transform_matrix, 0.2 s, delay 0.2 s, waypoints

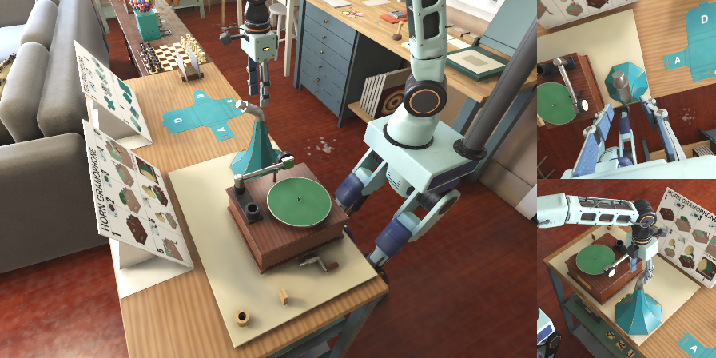R 424 -238 300, -1 0 -100, 0 -100 0, 59. Base. Camera 767 506 794, -32 -62 -72, -90 44 1
matrix: 1.000 0.001 -0.011 0.424 0.001 -1.000 -0.003 -0.238 -0.011 0.003 -1.000 0.300; gripper: 0.059
base: 0.000 0.000 0.000

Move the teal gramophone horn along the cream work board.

matrix: 1.000 -0.005 -0.005 0.423 -0.005 -1.000 -0.015 -0.238 -0.005 0.015 -1.000 0.257
